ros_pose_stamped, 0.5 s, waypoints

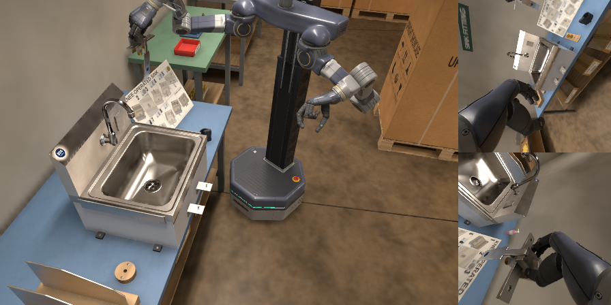R 602 -337 1272, 19 -48 -86, 94 33 2, 28, tips 16 24 124, 24 67 126, 6 67 125, -10 43 55, -22 41 51. L 458 475 1173, 54 20 -82, -47 88 -10, 37, tips 15 -21 124, 24 -73 125, 6 -73 125, -10 -41 66, -22 -39 60. Base. Camera 1319 924 1927, -52 -51 -69, -71 70 2
right_pose: {position: {x: 0.6017, y: -0.3370, z: 1.2719}, orientation: {x: 0.560, y: 0.784, z: -0.148, w: 0.225}}
right_gripper: {position: 0.0276}
right_thumb: {thumb_x: 0.0157, thumb_y: 0.0242, thumb_z: 0.1244}
right_index: {index_x: 0.0244, index_y: 0.0668, index_z: 0.1257}
right_middle: {middle_x: 0.0063, middle_y: 0.0667, middle_z: 0.1250}
right_ring: {ring_x: -0.0101, ring_y: 0.0433, ring_z: 0.0555}
right_little: {little_x: -0.0218, little_y: 0.0413, little_z: 0.0512}
left_pose: {position: {x: 0.4579, y: 0.4750, z: 1.1730}, orientation: {x: -0.247, y: 0.921, z: 0.028, w: 0.301}}
left_gripper: {position: 0.0373}
left_thumb: {thumb_x: 0.0153, thumb_y: -0.0206, thumb_z: 0.1240}
left_index: {index_x: 0.0239, index_y: -0.0729, index_z: 0.1252}
left_middle: {middle_x: 0.0063, middle_y: -0.0728, middle_z: 0.1250}
left_ring: {ring_x: -0.0101, ring_y: -0.0406, ring_z: 0.0663}
left_little: {little_x: -0.0216, little_y: -0.0388, little_z: 0.0597}
base: {forward: 0.0000, left: 0.0000, turn_left: 0.000}

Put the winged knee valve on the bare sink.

right_pose: {position: {x: 0.5328, y: -0.1685, z: 1.1925}, orientation: {x: 0.357, y: 0.895, z: -0.087, w: 0.253}}
right_gripper: {position: 0.0131}
right_thumb: {thumb_x: 0.0181, thumb_y: 0.0631, thumb_z: 0.1079}
right_index: {index_x: 0.0211, index_y: 0.0459, index_z: 0.1180}
right_middle: {middle_x: 0.0055, middle_y: 0.0500, middle_z: 0.1177}
right_ring: {ring_x: -0.0102, ring_y: 0.0436, ring_z: 0.0552}
right_little: {little_x: -0.0211, little_y: 0.0405, little_z: 0.0519}
left_pose: {position: {x: 0.4574, y: 0.4757, z: 1.1729}, orientation: {x: -0.248, y: 0.920, z: 0.028, w: 0.301}}
left_gripper: {position: 0.0372}
left_thumb: {thumb_x: 0.0155, thumb_y: -0.0201, thumb_z: 0.1241}
left_index: {index_x: 0.0245, index_y: -0.0732, index_z: 0.1251}
left_middle: {middle_x: 0.0063, middle_y: -0.0729, middle_z: 0.1249}
left_ring: {ring_x: -0.0102, ring_y: -0.0407, ring_z: 0.0661}
left_little: {little_x: -0.0214, little_y: -0.0387, little_z: 0.0598}
base: {forward: 0.0000, left: -0.0001, turn_left: 0.000}
